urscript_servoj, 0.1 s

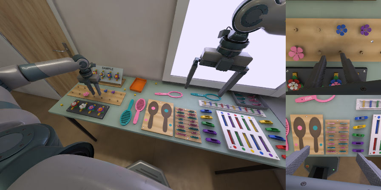R joints 116 31 -96 112 -67 89 -101, 511 -108 296, 0 0 -100, 0 -100 0, 128. L joints 71 83 -80 108 85 -83 42, 470 548 58, 0 0 -100, 29 -96 0, 39. Torso joints 676. Base. Camera 128 31 592, 63 25 -74, 36 -93 0
servoj([2.0296, 0.5474, -1.6796, 1.9559, -1.1612, 1.5515, -1.7579]) # right
rq_move(0) # right
servoj([1.2459, 1.4456, -1.3879, 1.8905, 1.4867, -1.4537, 0.7414]) # left
rq_move(177) # left
set_torso([0.676])
set_base([0.000, 0.000, 0.0000])

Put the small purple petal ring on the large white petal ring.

servoj([2.0305, 0.5479, -1.6787, 1.9559, -1.1597, 1.5519, -1.7582]) # right
servoj([1.3047, 1.3058, -1.4201, 1.8451, 1.4680, -1.4845, 0.7681]) # left
set_base([0.000, 0.000, -0.0002])
